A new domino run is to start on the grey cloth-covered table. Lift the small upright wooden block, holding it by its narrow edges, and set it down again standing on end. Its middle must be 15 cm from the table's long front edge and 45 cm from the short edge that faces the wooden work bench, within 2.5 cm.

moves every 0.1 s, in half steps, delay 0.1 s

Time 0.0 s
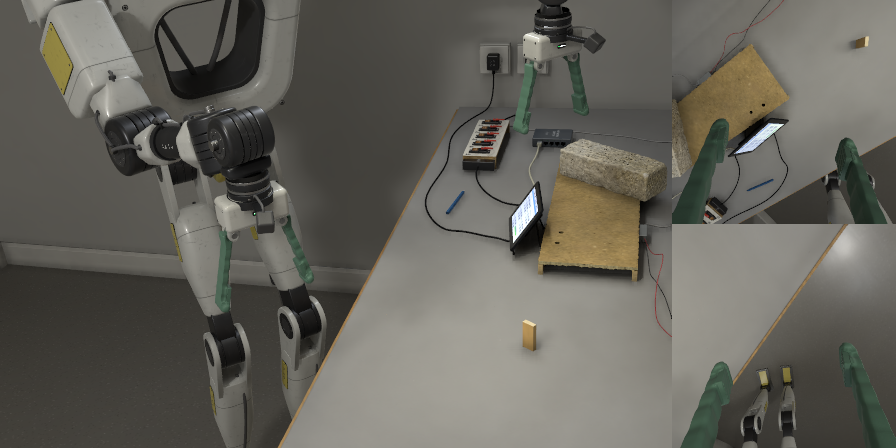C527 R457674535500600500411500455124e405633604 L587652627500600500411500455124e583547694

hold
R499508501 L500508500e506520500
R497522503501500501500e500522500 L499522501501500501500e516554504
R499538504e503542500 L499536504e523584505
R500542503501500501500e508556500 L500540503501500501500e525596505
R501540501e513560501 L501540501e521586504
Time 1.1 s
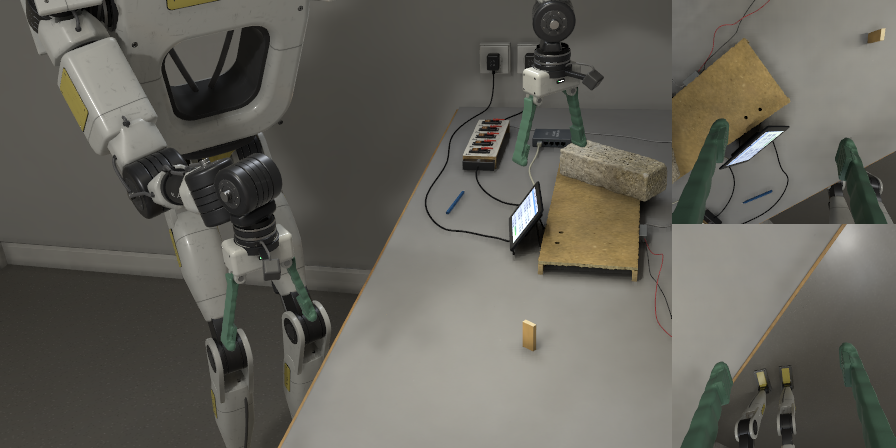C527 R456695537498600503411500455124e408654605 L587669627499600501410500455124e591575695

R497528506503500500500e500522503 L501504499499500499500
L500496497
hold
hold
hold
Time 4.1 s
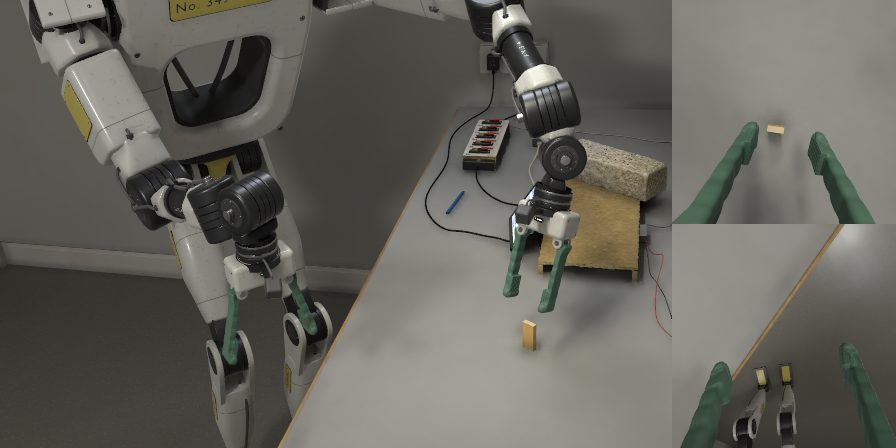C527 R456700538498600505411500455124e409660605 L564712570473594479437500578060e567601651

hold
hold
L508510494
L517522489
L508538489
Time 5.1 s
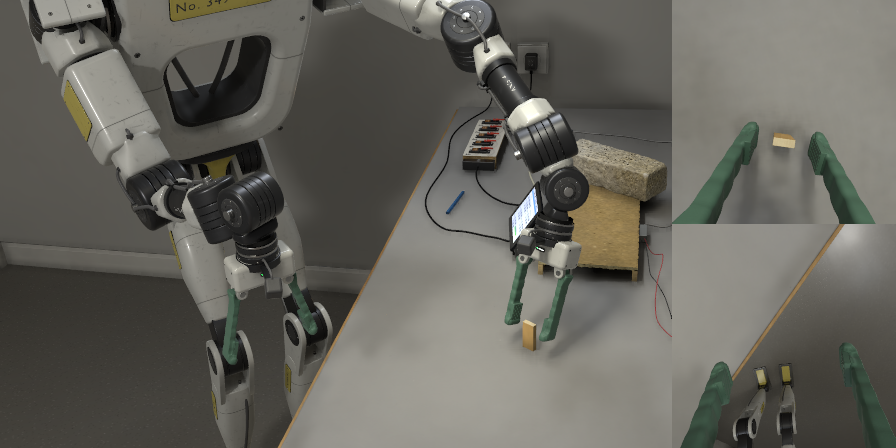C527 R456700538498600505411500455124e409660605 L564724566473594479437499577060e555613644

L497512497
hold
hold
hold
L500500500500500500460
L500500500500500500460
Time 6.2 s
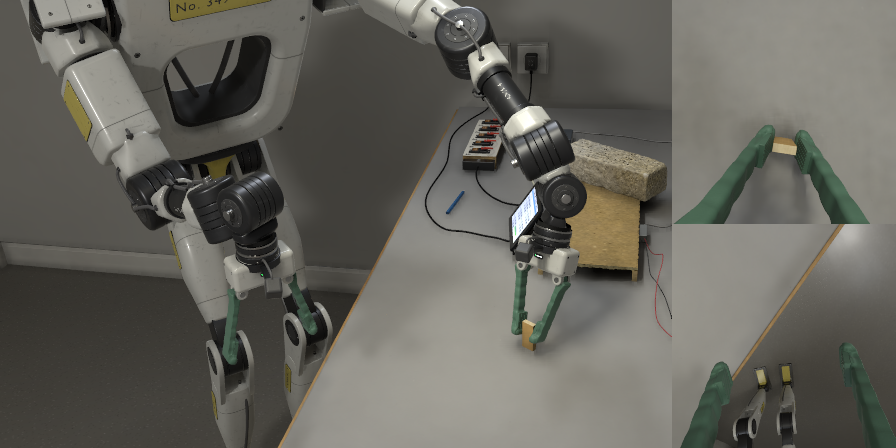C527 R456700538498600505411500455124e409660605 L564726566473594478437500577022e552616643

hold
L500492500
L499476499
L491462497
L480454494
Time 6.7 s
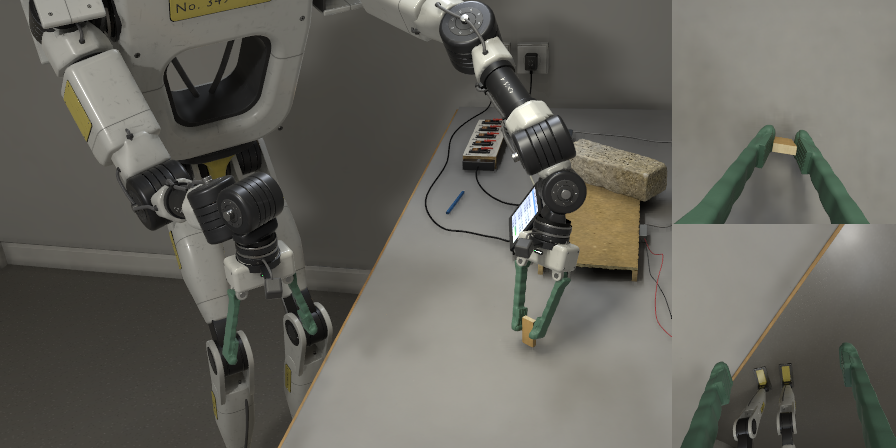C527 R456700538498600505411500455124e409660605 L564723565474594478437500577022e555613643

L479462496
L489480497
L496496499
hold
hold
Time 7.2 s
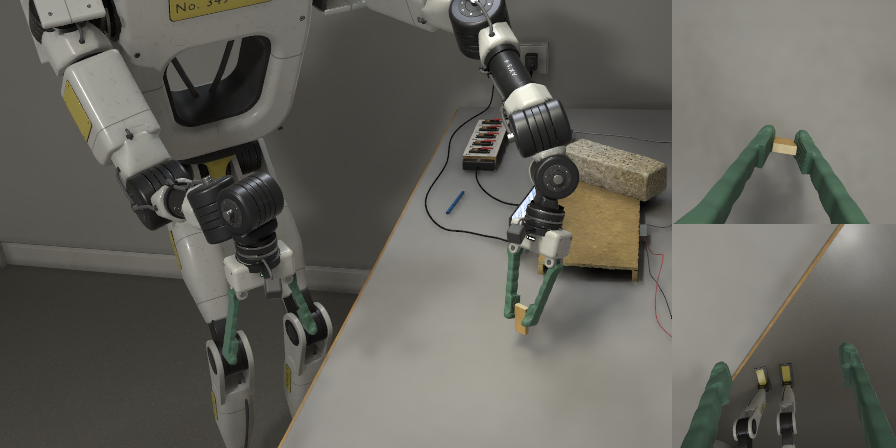C527 R456700538498600505411500455124e409660605 L560717565474594478437500577022e559607645

L474496492
L446492483
L421488475e491484489
L405490474
L397492471
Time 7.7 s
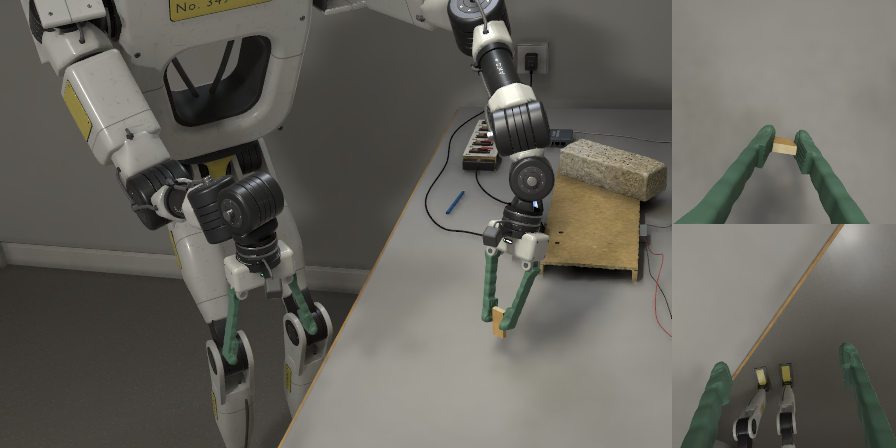C527 R456700538498600505411500455124e409660605 L547715561474594478437500577022e558606644

L398494470
L398498467
L397502468
R500500500 L398510470
L402518471e435514467
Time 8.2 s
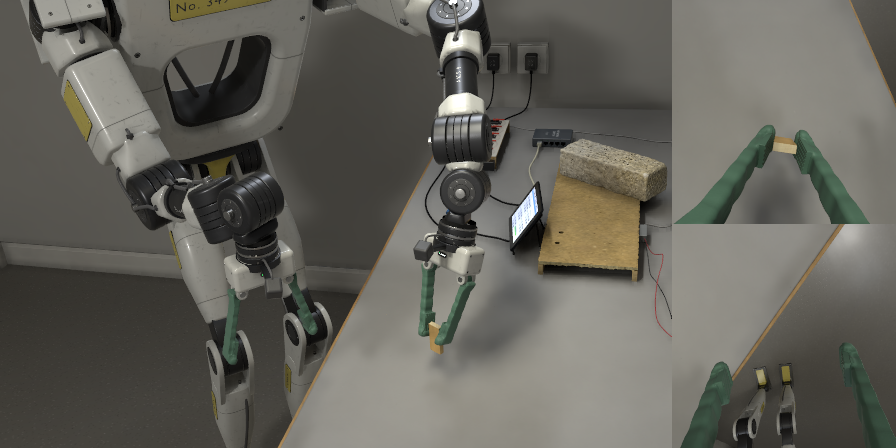C527 R456700538498600505411500455124e409660605 L519715553474594479437500577022e548606637

L419532477e433520471
L440540481e439530479
L467544490e455534489
L489536494e470526496
L499526499e483518500
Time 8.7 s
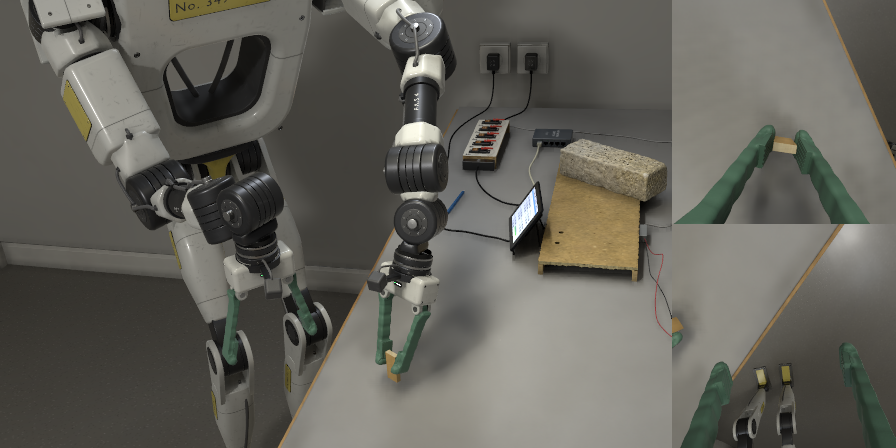C527 R456700538498600505410500455124e409660605 L503724548473594479437500577022e531613630

L500516500
L500508500
hold
hold
L500504500500500500537
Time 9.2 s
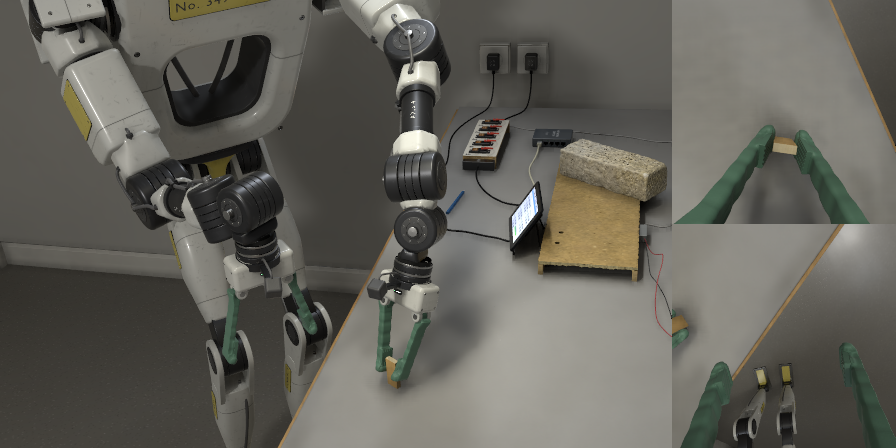C527 R456700538498600504411500455124e409659605 L503726548474594478437500577022e528616630

hold
hold
L500500500
hold
hold
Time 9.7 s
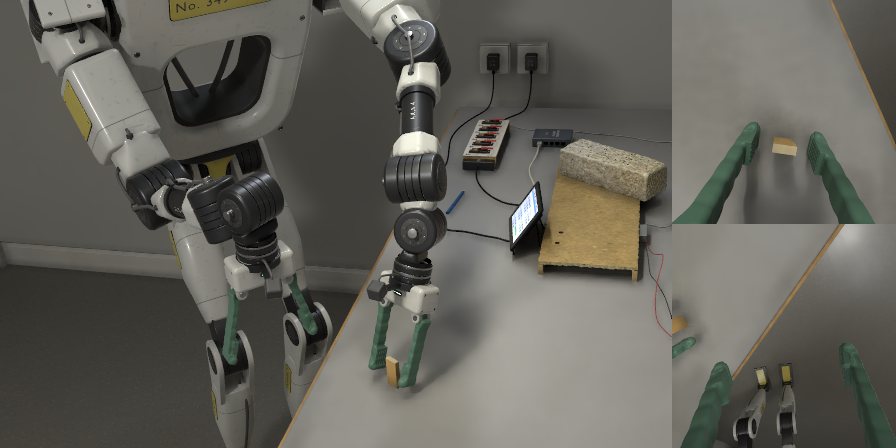C527 R456700538498600505411500455124e409660605 L503727548474594478437500577059e528616630

L501496501
L504480504
L510458507
L516432513
L518416515
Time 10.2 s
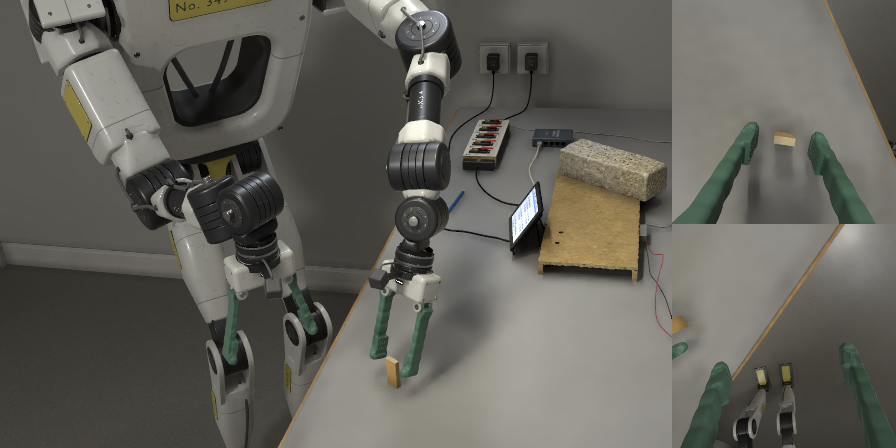C527 R456700538498600505411500455124e409659605 L504721549474594478437500577059e534613631

L518408515
L516410515
L513414513
L513426510e527448510
L509456506
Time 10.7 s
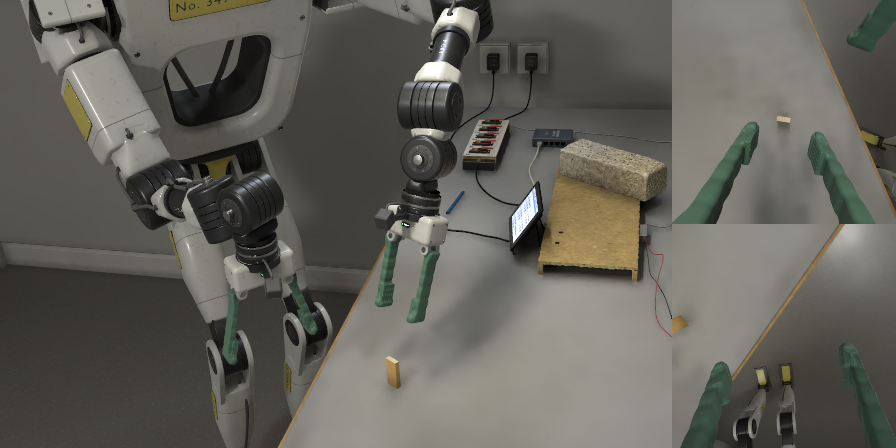C527 R456700538498600505411500455124e409659605 L509697553474594478436501577059e549598636

hold
L499502501
hold
hold
hold
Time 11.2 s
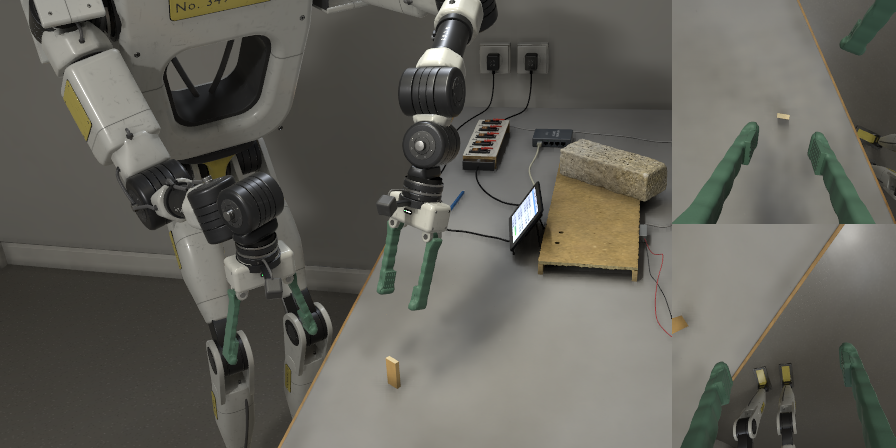C527 R456700538498600505411500455124e409659605 L509693553474594478437500577059e551593636

hold
L500500500
hold
hold
hold
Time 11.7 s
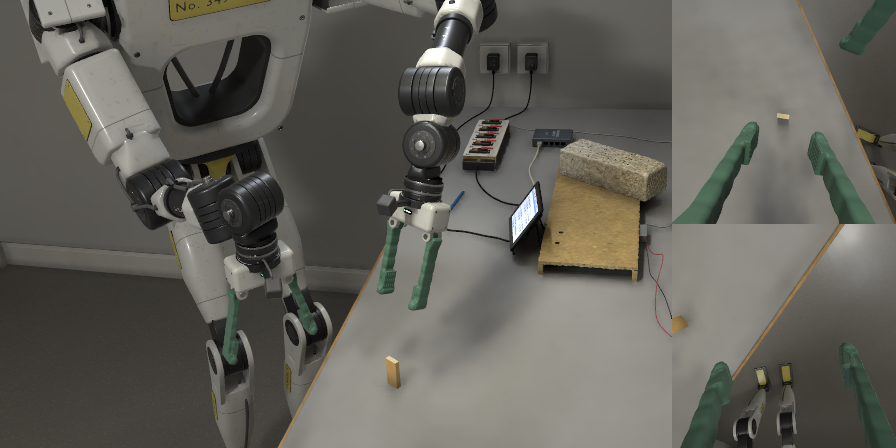C527 R456700538498600505411500455124e409659605 L509693553474594478437500577059e551593636

done
